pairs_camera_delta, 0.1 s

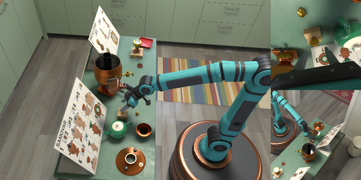R -71 89 1380, -59 51 63, -6 75 -66, 57. Base. Camera 1194, 4 -66 -75

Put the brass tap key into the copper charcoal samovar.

position x=-1 y=+13 z=+16 | base forward=+0 left=+0 turn_left=+0.0
